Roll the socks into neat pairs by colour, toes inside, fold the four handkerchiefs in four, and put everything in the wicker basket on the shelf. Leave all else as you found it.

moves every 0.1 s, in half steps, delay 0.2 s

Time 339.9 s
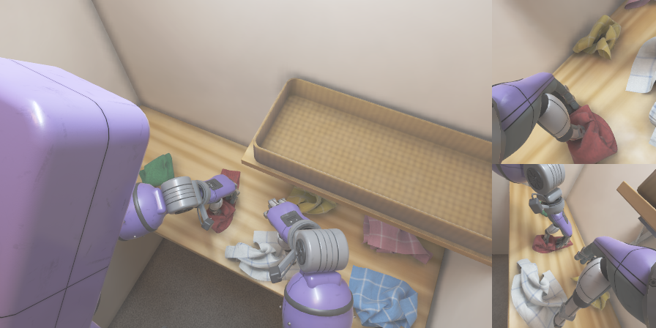C560 R504693318500600500459500591096t515488623i521606624m504607625r487607622e511686237 L468727351498600497433497426032t515477625i521430626m504429625r488429622e381682313

L501474502509500492500t500502500i500499500m500499500r500499500
L493476492512500489500t500504500i500496500m500497500r500497500
L484476484514502485500t500502500i500498500
L479478480518502483500t500503500i500497500m500497500r500497500
L478476481518502483500
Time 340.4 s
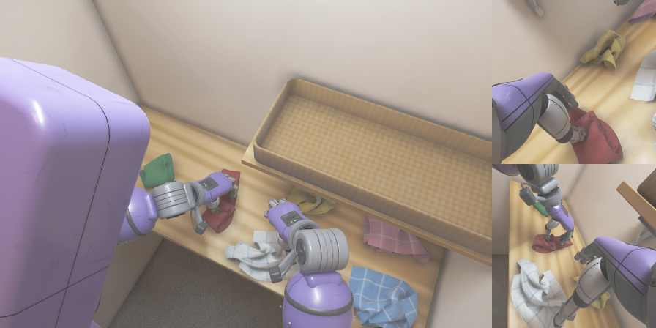C560 R504693318500600500459500591096t515488623i521606624m504607625r487607622e511686237 L468721351506600507433509427040t515481625i521425626m504426625r488425622e377682311

L479478480518502483500t500503500i500497500m500497500r500497500
L482480480516502484500
L488488486510500490500
L495496496505500497500
hold
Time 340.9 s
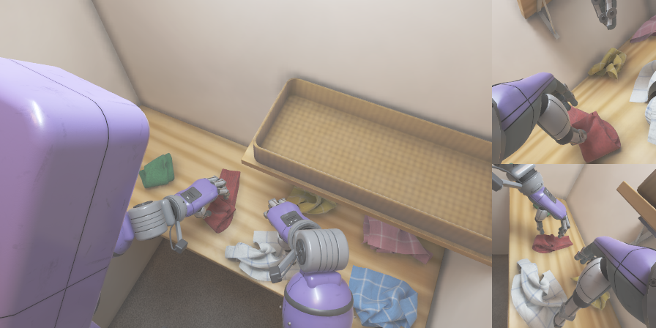C560 R504693318500600500459500591096t515488623i521606624m504607625r487607622e511686237 L463715346521595522435530431047t514484625i521422626m503422625r488421622e364682302

hold
L500500500
hold
L499506494502500496500
L492518482510502490500
L488530470516502484500
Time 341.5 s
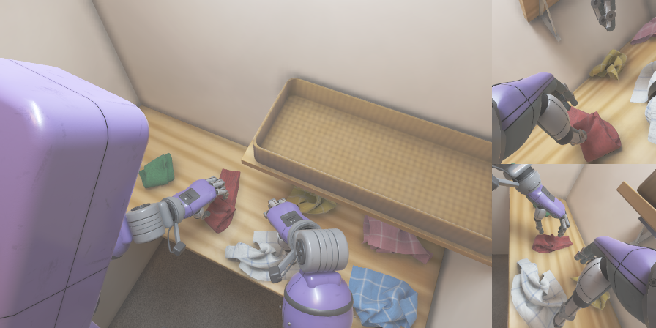C560 R504693318500600500459500591096t515488623i521606624m504607625r487607622e511686237 L463714346521595523434531431048t514484625i521422626m503422625r488421622e364682302

L485534465518502483500
L489530472514502485500
L497526486508502491500
L499524498504500495500
L500522500e505506488
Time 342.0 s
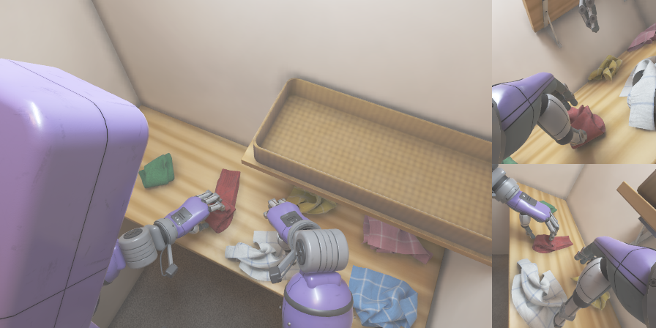C560 R504693318500600500459500591096t515488623i521606624m504607625r487607622e511686237 L461721340533588533438547437048t514484625i521422626m503422625r488421622e358683287

L500522500502500499500e505504488
L500522500503500498500e507506487
L500516500t501497500i500502500m501501500r500502500
L500512500t501490499i500505500m501503500r500506500
L501508502t502480496i500512498m500506499r500506500
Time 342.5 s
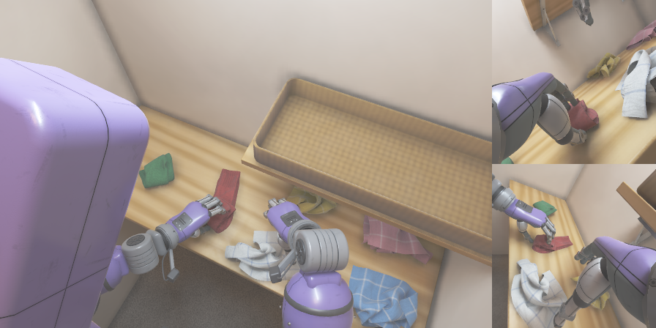C560 R504693318500600500459500591096t515488623i521606624m504607625r487607622e511687237 L461727340535587536439550438045t514482624i521422626m504422625r488421622e360685282

L502506503t503467489i499520495m500511497r500506500
L504502502t504462484i499524493m500514496r500505500
L503500501498500501500t503477491i499515496r500506500
L501502502t501491498i500510498m500506500r500506500
Lt501498501i500508499m500503501r500506500
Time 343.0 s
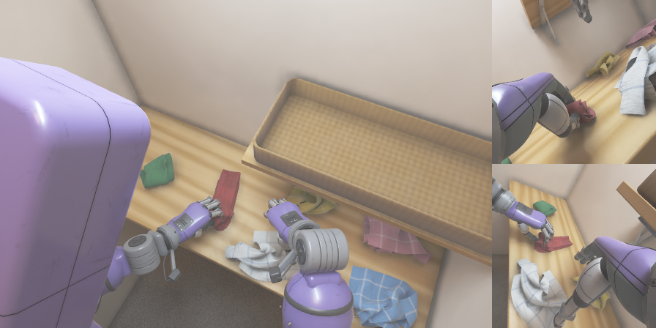C560 R504693318500600500459500591096t515488623i521606624m504607625r487607622e511687237 L462728340535587535439550438004t516454617i521437623m504434622r488430622e360685282

L501502502t500504502i500505499m500502501r500506500
Lt499507503i500503500m500502501r500505500
L503502501t499504502i500504499r500504500
L502502503498500501500t500503501i500502500
Lt501493498i500506499m500503499r500502500
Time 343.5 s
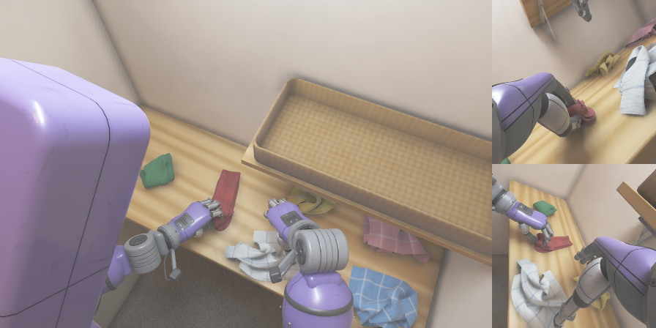C560 R504693318500600500459500591096t515488623i521606624m504607625r487607622e511687237 L462728341534587535439549438007t516460621i521438624m504437624r488438622e361685283

L501502502t502483493i500511497m500506498
Lt504472486i499518493m500509496
L503502501499500503500t504469483i499521491m501510496r500502500
Lt505468481i499522490m501511496
L502502503i499523490r500502500
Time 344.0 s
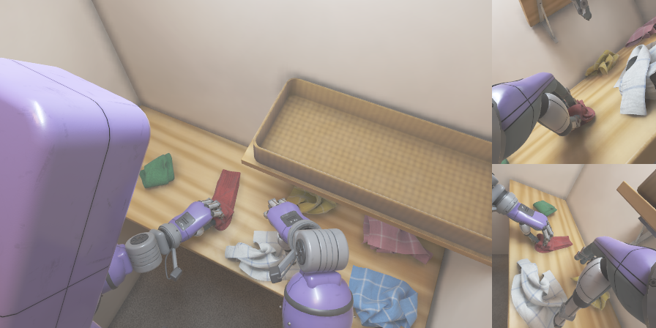C560 R504693318500600500459500591096t515488623i521606624m504607625r487607622e511687237 L462729341534588534439548437002t516457621i521440624m504440624r488441622e361685284

Lt504468480i497524489m500512495r500502500
L501502502t504467480i499525489r500502500
L501502502r500502500
Li503526489m501511495
Lm501512495r500502500
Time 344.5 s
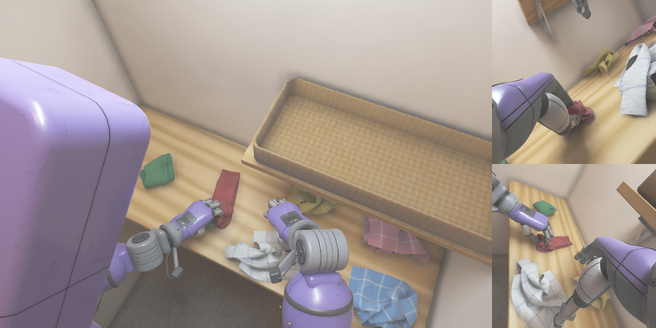C560 R504693318500600500459500591096t515488623i521606624m504607625r487607622e511687237 L463729342533588534438547437001t516456621i518439625m504441624r488444622e362686285

L500502500t505467480i501527488
hold
Lt505466479m501512495
Li499527488
hold
L503496501494498506500m500513494r500501500
L506490506486496512500i500528487
L507484508480496518500i500528487
L508482507479496519500t505465478
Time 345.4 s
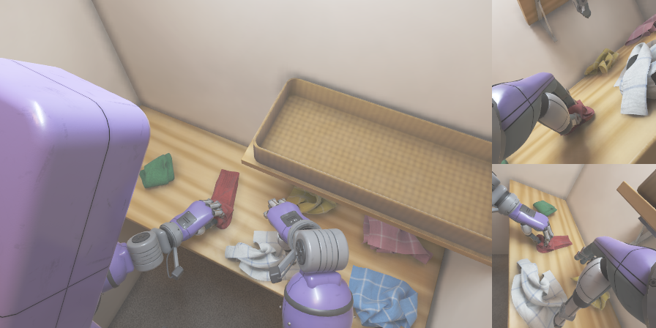C560 R504693318500600500459500591096t515488623i521606624m504607625r487607622e511687237 L463729342532589533438546436001t517457622i520439626m505442625r488446622e362686286

L508480507477496520500
L508480507477496520500r500501500
L508482509479494519500
L508484514477492520500
L510486517477490520500
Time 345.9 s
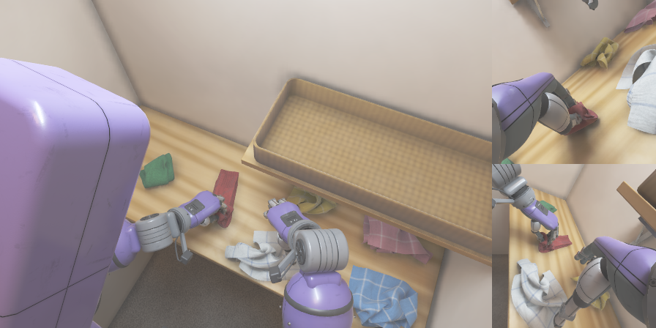C560 R504693318500600500459500591096t515488623i521606624m504607625r487607622e511687237 L464724343514598515435520427001t517457622i520440625m504443624r488447622e369684301

L513488518476490518500e550494543
L513488518476490518500
L511488519476490518500
L511488519476492518500
L511490519478492517500
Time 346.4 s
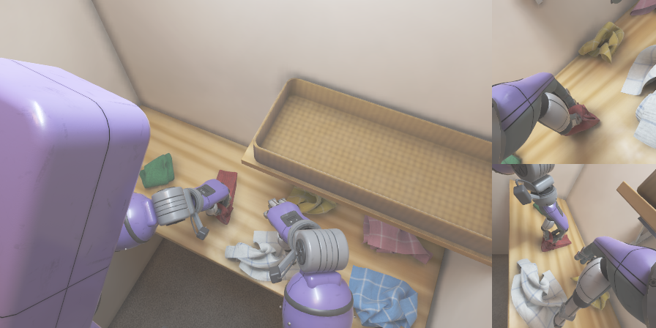C560 R504693318500600500459500591096t515488623i521606624m504607625r487607622e511686237 L466721346497600495440494420001t517458622i520440625m504443624r488447622e382683311

L509490520478490517500t505463477
L508496518478490515500
L508498518477490513500
L508502518479490512500i499527487
L508500518479490512500m500512494
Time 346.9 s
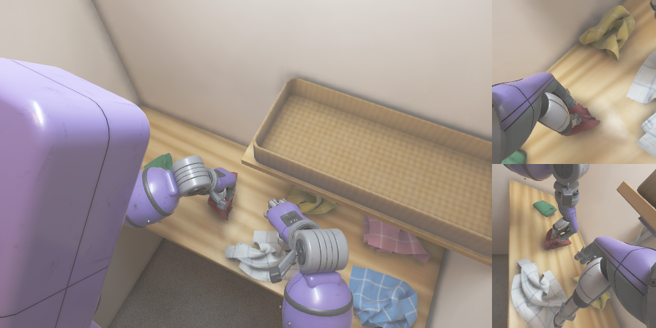C560 R504693318500600500459500591096t515488623i521606624m504607625r487607622e511687237 L468719350484595474449470419001t517458622i520440625m504443624r488447622e395680318

L508500518479490512500e540476526
L508500518479490512500e536468535
L508502518480490514500r500501500e533464539
L506502515483492510500i498528487m502511495e527470531
hold
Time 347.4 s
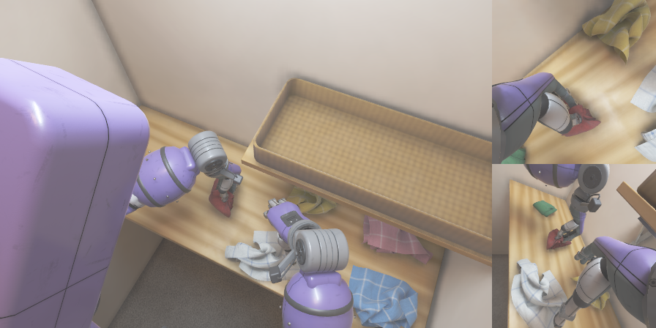C560 R504693318500600500459500591096t515488623i521606624m504607625r487607622e511686237 L470719354478586455461450423000t517457622i521441625m503445624r488447622e404673325

hold
Lt504462477
hold
Lm501512494
Lr500501499
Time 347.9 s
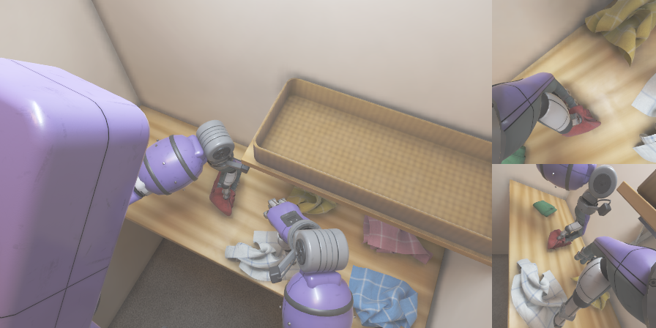C560 R504693318500600500459500591096t515488623i521606624m504607625r487607622e511686237 L470719355476583449464444425000t517457623i521441626m503445624r488448622e406671327

Lt505462476
Li498529486
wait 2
L499506510495496503500
L499512519490490506500e516480516
L500514525487488505500e522474522
L498514529487486505500e522474519
L494520533489482504500e524476514
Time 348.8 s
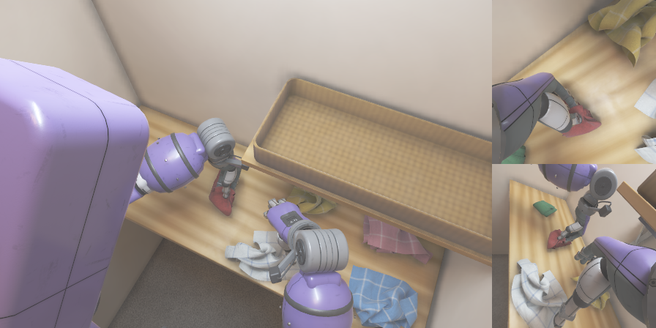C560 R504693318500600500459500591096t515488623i521606624m504607625r487607622e511686237 L470720357476580445469440426000t517457623i521441626m503445624r488449621e409668330

L489524538490480503500e523478512
L491518528494486501500
L497508511498494501500
hold
hold
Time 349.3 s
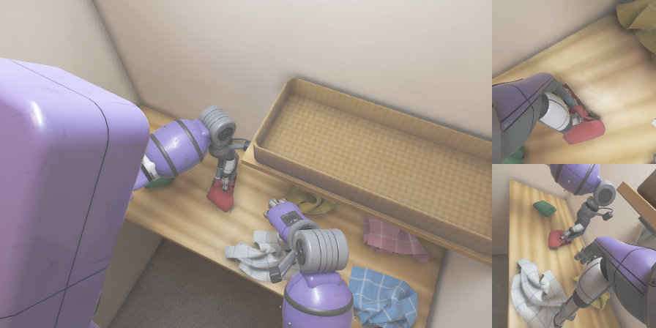C560 R504693318500600500459500591096t515488623i521606624m504607625r487607622e511686237 L469725365482574435480433429000t517457623i521441626m503445624r488449621e413664332

hold
L498500501508500498500t504462477m502511495
L500500500518500495500t503471484i498523490m502508496r500499501
L499502498522500494500t500489496i499512496m501503499r500496501
L499502498522500494500t498504501i499503499m500498501r500493500
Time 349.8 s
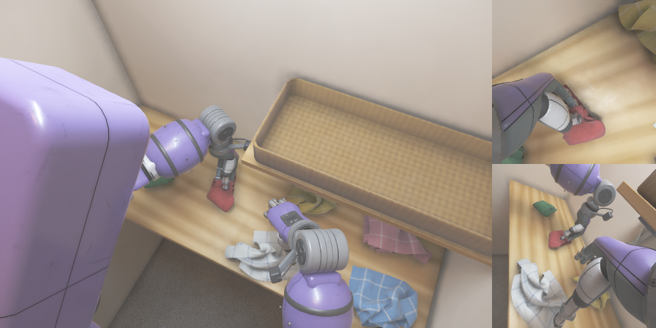C560 R504693318500600500459500591096t515488623i521606624m504607625r487607622e511686237 L469725365483577438479436426000t517457623i521441626m503445624r488449621e410666331

L500502500522500494500t497506501i498502499
L500502500522500494500t497507501i499501499m500497500r500496500
L500502500526500492500t498506500i499500499m501497500r500497500
L499502498529500490500t498505500i499499500
L499502498532500491500t499504500i500498500m500498500r500498500
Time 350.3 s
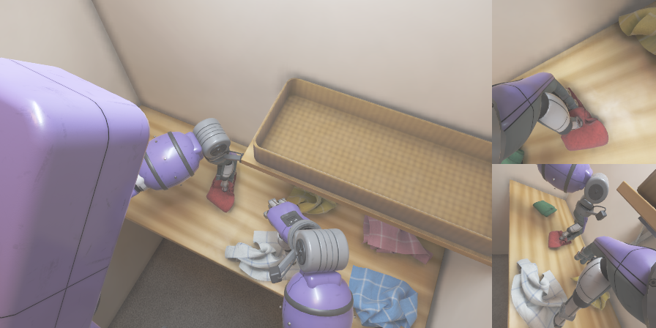C560 R504693318500600500459500591096t515488623i521606624m504607625r487607622e511686237 L469725365487587453477451416006t515464624i521442625m504442626r488442621e404670329

L499502498532500491500t499504500i500497500m500498500r500497500
L499502498532500491500t500503500
L499502498529500490500t500504500i500496500m500497500r500496500
L500502500520500495500t501504500m500497500
L501502502512500498500t501504500i500496501m500497500r500496500
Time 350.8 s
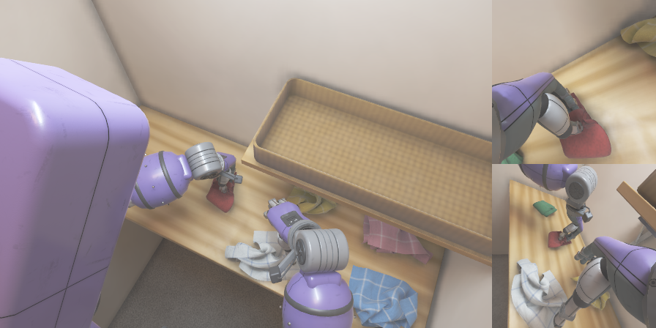C560 R504693318500600500459500591096t515488623i521606624m504607625r487607622e511686237 L469726366495598481474481405017t514471624i521439625m504439625r488438621e394676323

L503500505508500498500t501505500i500496501m500496500r500496500
L501502506508500498500i500497500
L501502506508500498500t500505500i500496500m500495500r500496500
L502502503506500499500m500497500
L502500503506500499500t501505499i500495500m500495500r500495500
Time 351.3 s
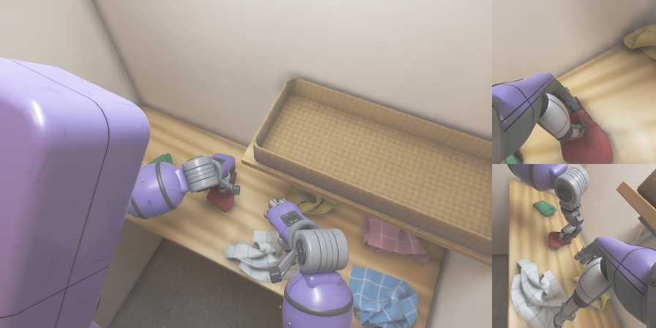C560 R504693318500600500459500591096t515488623i521606624m504607625r487607622e511686237 L469726367498600492474492404028t515477624i521434626m504433625r488433621e392677322

L503498505508500498500m500497500r500497500
L500490504510500497500t501504500i500496500m500496500r500496500
L499480503510500497500t501504500i500496500m500497500r500497500
L500474504511500496500m500497500r500497500
L501474502513502495500t500502500i500497500m500497500r500497500
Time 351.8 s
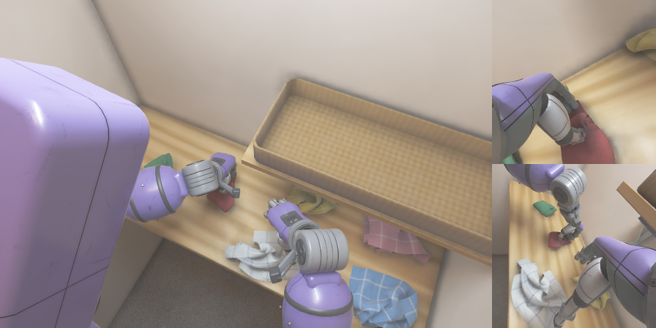C560 R504693318500600500459500591096t515488623i521606624m504607625r487607622e511686237 L470726369499600498473498404039t515482624i521428626m504428625r488428622e391677321

L497476490518508495500t499499501e472498500
L492476477519514494500t499500501i500497500m500497500r500497500
L489478469521518493500
L491478468522520490500t500501500i500497500m500497500r500497500
L491478468522520490500
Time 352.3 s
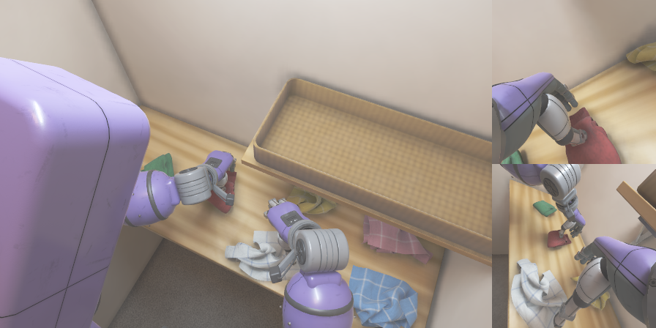C560 R504693318500600500459500591096t515488623i521606624m504607625r487607622e511686237 L469719368504599511469512406045t515484624i521424626m504424625r488423622e386677321

L491480473520518491500
L494488481513512495500
hold
hold
L501500502500500500500
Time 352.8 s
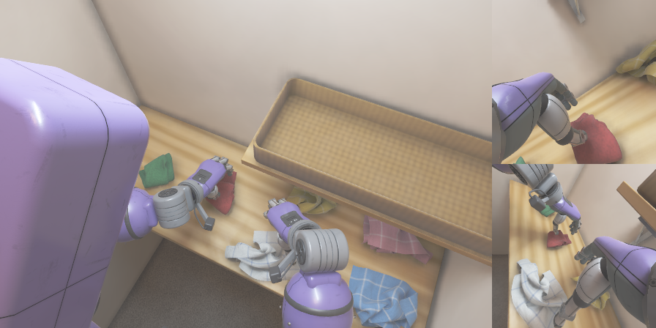C560 R504693318500600500459500591096t515488623i521606624m504607625r487607622e511686237 L467714361514595527456531416049t515485624i521421626m504421626r487421622e374678317

L499502498502502499500t500501500i500499500m500499500r500499500
L492512486509506495500
L485522474516510491500r500499500
L482530464521514488500t500501500r500499500
L482530464521514488500
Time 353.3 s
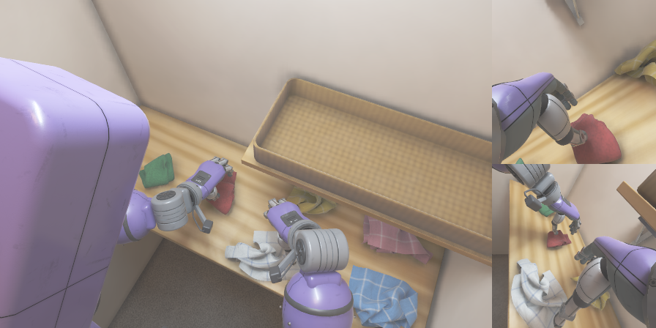C560 R504693318500600500459500591096t515488623i521606624m504607625r487607622e511686237 L467715360516594529455533417050t515486624i521420626m504420626r487420621e373678316

L488530475514510492500e474504474
L497526490506504494500e492504486
L500526500502500496500e502506492
L500526500503500498500
L500526500
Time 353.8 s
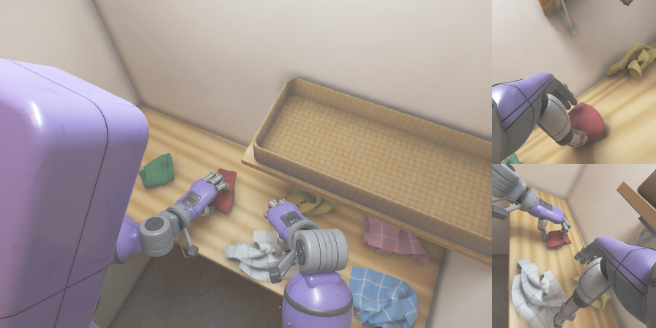C560 R504693318500600500459500591096t515488623i521606624m504607625r487607622e511686237 L464721354526588540451548427051t515486624i521420626m504420626r487419621e365679308

L500522500502500499500t500498500i500502500m500502500r500503500
L500516500t500494500i500503500r500507500
L500508500t501484498i500509499m500505499
L502508503t503470493i500518497m500510498r500506500
Lt504460484i499525493m500515496r500505500
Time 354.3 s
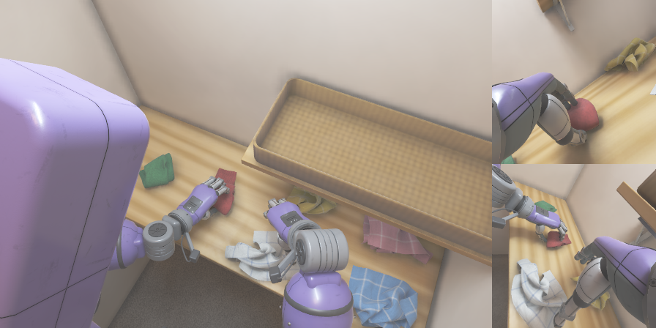C560 R504693318500600500459500591096t515488623i521606624m504607625r487607622e511686237 L464727354527587541452550428047t515484624i521422626m504421626r487422622e366681306

Lt503471488i499519494m500513497r500506500
L501500502t501488496i500512497m500509499r500508500
L501502502498500501500t500498501i500508499m500504501r500507500
Lt499504503i500505500m500502501r500506500
L501502502t498509504i500501501m500501501r500505500
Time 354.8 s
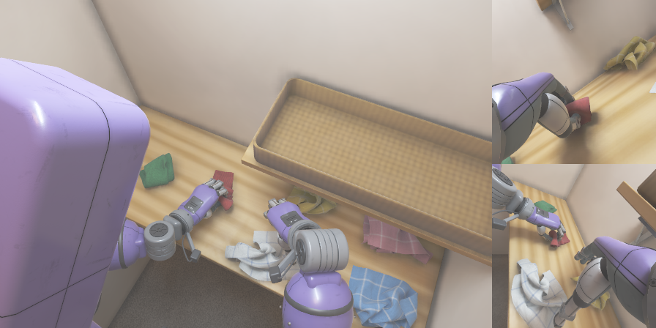C560 R504693318500600500459500591096t515488623i521606624m504607625r487607622e511687237 L465728354527587541452550428007t517457619i520435624m504434623r487432622e366681306

L501502502t499509503m500500501r500504500
L502502503498500501500t499502501i500502500m500501500r500503500
Lt500495499i500505499m500503500r500503500
L501502502t501485495i500509497m500505498
L501502502t503476490i500514495m501508497
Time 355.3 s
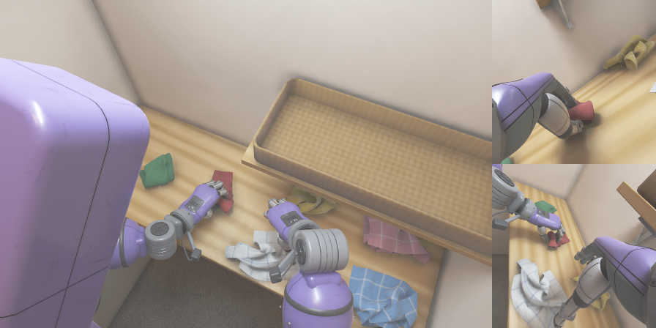C560 R504693318500600500459500591096t515488623i521606624m504607625r487607622e511687237 L465728355527587540452549427016t516468623i521437625m504436625r487439622e367681307

L501502502t505466482i499521491m501511495r500502500
L502502503498500501500t505466481i499522491m501511496
Lt505466480i499523490
L501504502t505466480i500524490m500512496r500502500
L501504502t505465479
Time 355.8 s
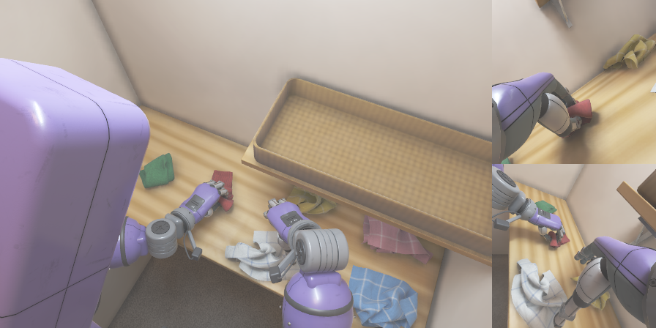C560 R504693318500600500459500591096t515488623i521606624m504607625r487607622e511687237 L465728355527588540451548427006t516461622i520439624m505439624r487442622e367681307

L501504502i498525489m500513495r500503500
Lt506465479i504526489
L500502500498500501500t506464479m501512495
L494498490493500504500
L490494478491500508500i501527488m501513494r500502499
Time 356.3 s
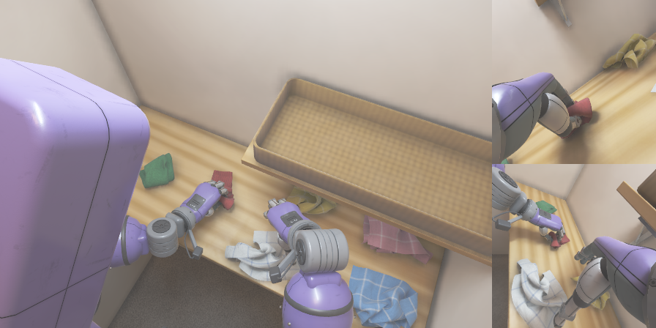C560 R504693318500600500459500591096t515488623i521606624m504607625r487607622e511687237 L465729356526588540451548427005t516460622i519439625m504441624r487444622e368681307

L486490471487500510500
L485490469486500508500t505463478
L486488471483498510500
L488488470478498515500m500514494e498488522
L490486471475500517500i499527488r500502500
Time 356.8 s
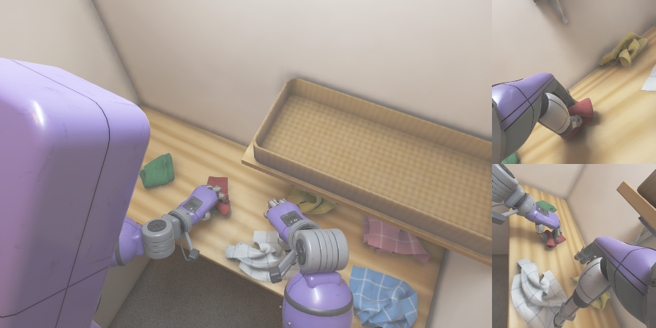C560 R504693318500600500459500591096t515488623i521606624m504607625r487607622e511687237 L462727349521593531449537423005t517460622i520440625m505441625r487445622e365679308

L492486474475500517500
L499486489475498517500t505461477i499527488
L503484505475496517500m501514494
L509484516472496516500i497527487r500501500
L508486518474496515500t504460476
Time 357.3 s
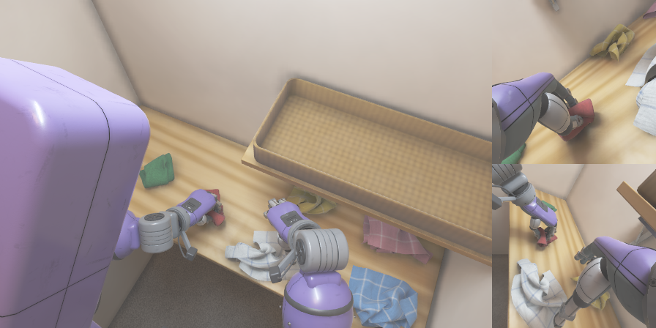C560 R504693318500600500459500591096t515488623i521606624m504607625r487607622e511687237 L460724343507599511446513417005t517461623i521440625m504442625r487447622e368677315

L508486518475496517500i499528487r500502500
L507488517475494517500i498528487
L509488516475494517500m501514493
L507488517474494515500
L507490521472494516500t505459475
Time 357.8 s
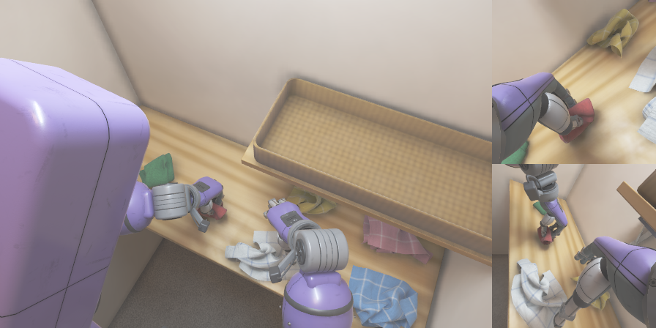C560 R504693318500600500459500591096t515488623i521606624m504607625r487607622e511687237 L461720347493599488450486415004t517462623i520441626m504443625r487448622e378675323

L509494527471492514500
L510498529471490514500e549480530
L510500529471490514500
L509500527470490517500t504458475
L508498526473492513500
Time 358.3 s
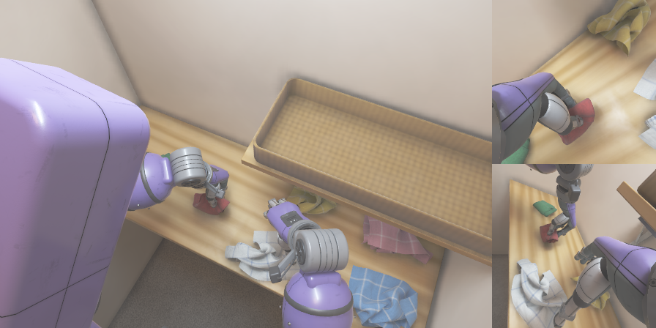C560 R504693318500600500459500591096t515488623i521606624m504607625r487607622e511687237 L463718351484593466458462418004t517462624i521441626m506443625r487448622e387672328

L505498518482494508500
hold
Lm499514493
Li499528486
L500500500
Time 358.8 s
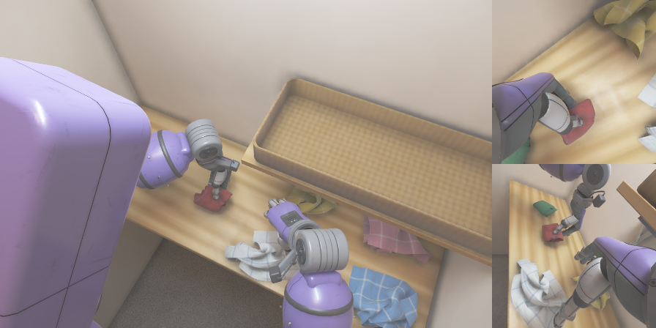C560 R504693318500600500459500591096t515488623i521606624m504607625r487607622e511687237 L464718355478583448467444424004t517462624i521442626m506443625r487448622e397668332

Lr500501500
hold
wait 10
L498506508495494503500
L495512516490490506500
L494516522485488506500
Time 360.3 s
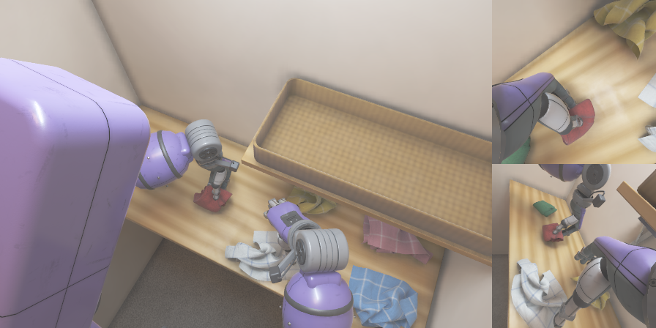C560 R504693318500600500459500591096t515488623i521606624m504607625r487607622e511687237 L464718355478583449467444424004t517462624i520442626m503444625r487449622e397668332

L495516524487486505500
L491522528489482504500
L489524529490480503500
L491518521494486501500
L498506508
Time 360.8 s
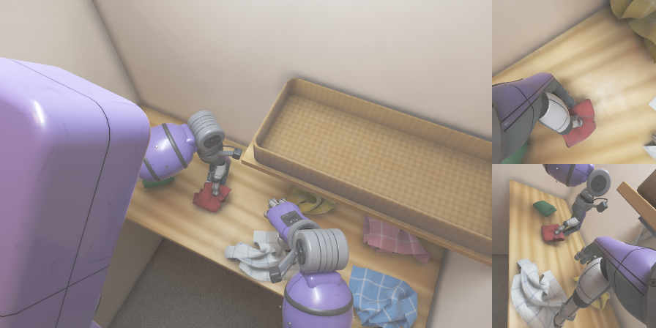C560 R504693318500600500459500591096t515488623i521606624m504607625r487607622e511687237 L463722360481576438478435427004t517462624i520442626m503444625r487449622e402666333

hold
hold
hold
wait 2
L500502500508500498500t504461478i499526488m501513494
L500502500517500497500t502475490i500517494m501508497r500498500
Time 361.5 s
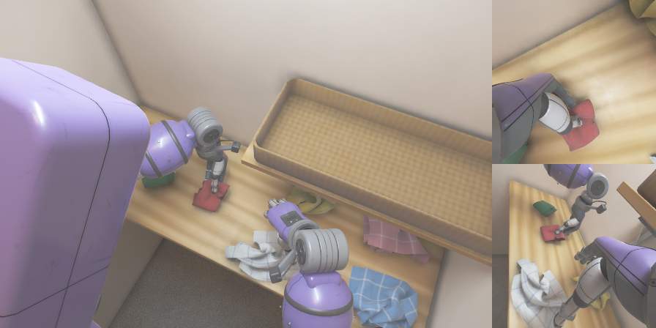C560 R504693318500600500459500591096t515488623i521606624m504607625r487607622e511687237 L462724363484574435482433428004t516462624i520442626m503444625r487449622e403666334

L500502500522500494500t499493498i500506498m501502499r501495500
L500500500522500494500t499501500i500501500m501499500r501493500
L500502500522500494500t498500500
L500502500522498494500t498500499i500500499m500499499r500496500
L499504498527500494500m500499499
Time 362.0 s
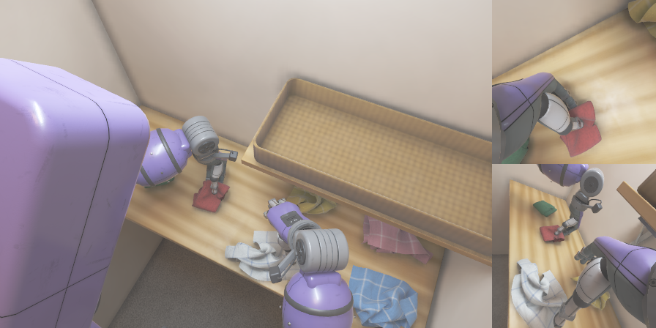C560 R504693318500600500459500591096t515488623i521606624m504607625r487607622e511687237 L462724363487584447480446418009t516466625i521441626m504442626r488444622e398668332

L499502498530500492500t499499499i499500499m500498499r500498500
L499502498532500491500i499499499r500498500
L499502498530500492500t499501499i499498499m501497499r500497500
L501504497531500494500i500498499m501498500
L502502499531500494500t500503500i500496500m500497501r500496500
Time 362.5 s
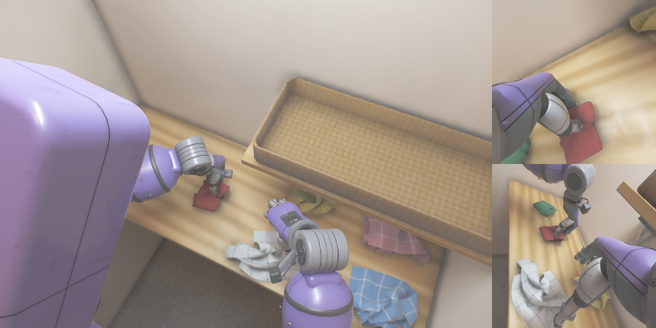C560 R504693318500600500459500591096t515488623i521606624m504607625r487607622e511687237 L462726364494596472478472407013t514467624i520439625m504439625r488439622e388673327

L500502500522500494500t500504500i501497500
L502500503513500495500t501506500i501496501m499496500r500495500
L501500506508500498500t501506500m500497500e494496501
L501500506506500499500t501506500i500497501m500497500r500497500
L499500507506500499500t501506500i500497500m500497500r500497500
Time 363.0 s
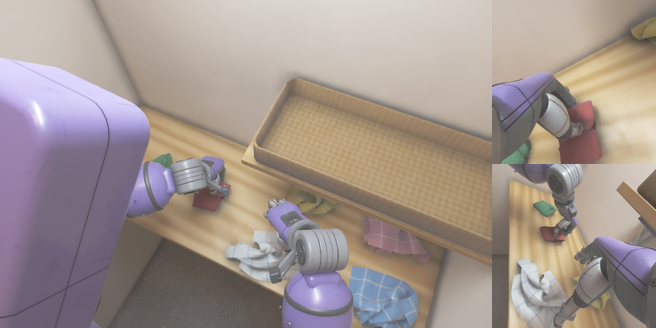C560 R504693318500600500459500591096t515488623i521606624m504607625r487607622e511687237 L463726365498599489477489403023t514472624i521434625m504435625r488434622e385675324

L500502504506500499500t500505500i500497500m500497500r500497500
L502500503508500498500t500506500i500496500m500495500r500495500
L503498505508500498500t500505500i500496500
L500490504510500497500t500505500i500496500m500496500r500496500
L499480503511500499500t501504501i500496500m500497500r500497500
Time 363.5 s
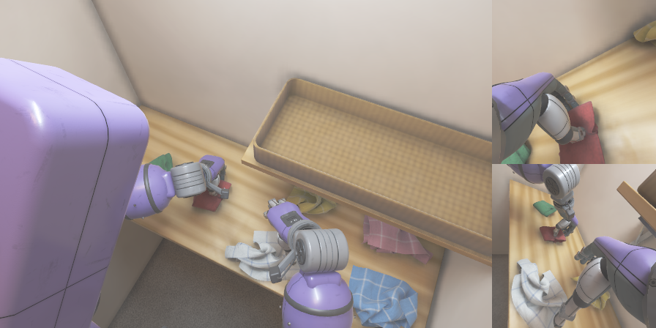C560 R504693318500600500459500591096t515488623i521606624m504607625r487607622e511686237 L463726367499600495477495403036t515480624i521430626m504429625r488429622e384675324

L501474502512500498500t500501501
L501474502511500499500t500500501i500496500m500496500r500496500
L498480497508500498500t500501500i500495500m500495500r500495500
L494484490t500500499i500497500m500497500r500497500
L494486485502502499500t500506500i500494500m500493500r500493500
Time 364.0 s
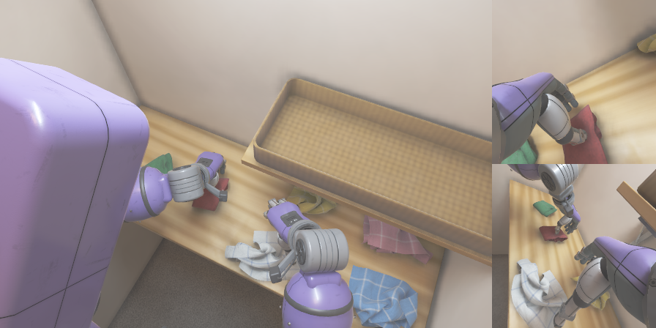C560 R504693318500600500459500591096t515488623i521606624m504607625r487607622e511686237 L463720368501600505477505403045t515484625i521424626m504424625r488424622e383675324

L494486485t500502500i500498500m500498500r500498500
L494486485500502500500t500507500i500493500m500493500r500493499
L494486485500502500500t500502500i500498500m500499500r500499499
L494486485t500507500i500493500m500493500r500493500
L494488485500502500500t500502500i500499500m500498500r500498500
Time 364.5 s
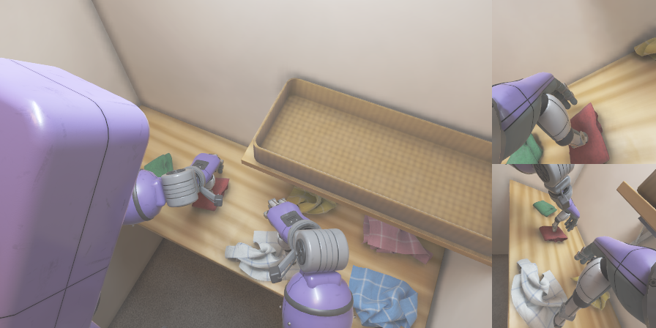C560 R504693318500600500459500591096t515488623i521606624m504607625r487607622e511686237 L461717364502600506475506403057t515489624i521417626m504417626r488417622e380675323

L494486485500502500500t500507500i500494500m500493500r500493500
L495488487500502500500t500510500i500490500m500490500r500490500
L498490492t500512500i500488500m500488500r500488500
Lr500492500
hold
